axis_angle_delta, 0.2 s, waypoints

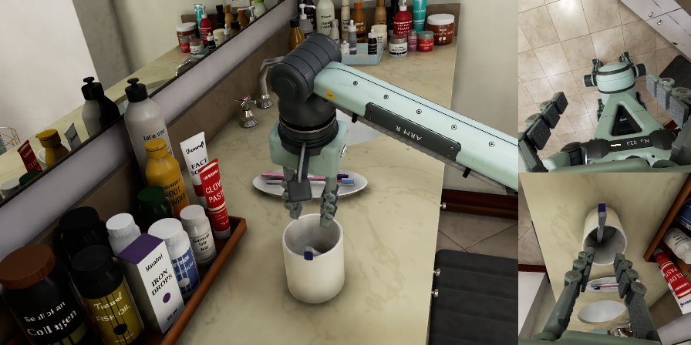R 535 -596 171, -11 -28 -95, 67 -72 14, 32. L 394 26 249, 0 0 -100, 0 -100 0, 116. Camera 757 -136 559, -27 -81 -53, -91 39 -13

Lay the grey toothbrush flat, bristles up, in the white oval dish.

right position: 2.3 3.2 0.2; rotation: 0.09 0.68 0.73 11.7
left position: 0.0 0.0 0.0
